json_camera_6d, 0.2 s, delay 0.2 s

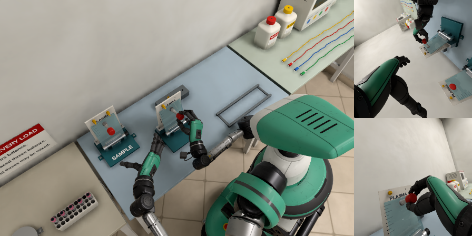R 17 -4 1192, -60 -50 62, 42 -86 -28, 21, tips 16 29 124, 24 65 125, 6 65 125, -10 43 56, -22 42 51. L -136 117 961, -60 -50 63, -78 54 -31, 96, tips 15 27 114, 21 -121 115, 4 -122 115, -13 -122 112, -28 -117 92. Base. Camera 1201, -3 -53 -85
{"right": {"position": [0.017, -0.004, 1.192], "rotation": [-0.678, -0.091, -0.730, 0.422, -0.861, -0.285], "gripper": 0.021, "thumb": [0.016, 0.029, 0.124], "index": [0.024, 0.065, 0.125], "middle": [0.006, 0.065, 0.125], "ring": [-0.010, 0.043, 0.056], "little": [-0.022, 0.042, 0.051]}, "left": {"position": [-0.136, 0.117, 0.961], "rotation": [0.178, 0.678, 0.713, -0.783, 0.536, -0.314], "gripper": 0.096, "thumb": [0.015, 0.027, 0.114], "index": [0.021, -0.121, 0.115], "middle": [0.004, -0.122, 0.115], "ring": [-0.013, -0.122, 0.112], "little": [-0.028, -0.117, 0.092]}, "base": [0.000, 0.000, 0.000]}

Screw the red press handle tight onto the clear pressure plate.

{"right": {"position": [0.017, -0.005, 1.193], "rotation": [-0.667, -0.127, -0.735, 0.448, -0.855, -0.259], "gripper": 0.006, "thumb": [0.018, 0.046, 0.119], "index": [0.023, 0.056, 0.123], "middle": [0.006, 0.056, 0.121], "ring": [-0.011, 0.042, 0.056], "little": [-0.021, 0.042, 0.051]}, "left": {"position": [-0.136, 0.116, 0.962], "rotation": [0.178, 0.678, 0.713, -0.784, 0.536, -0.314], "gripper": 0.096, "thumb": [0.015, 0.028, 0.113], "index": [0.021, -0.121, 0.115], "middle": [0.004, -0.122, 0.115], "ring": [-0.013, -0.123, 0.112], "little": [-0.029, -0.118, 0.092]}, "base": [0.000, 0.000, 0.000]}
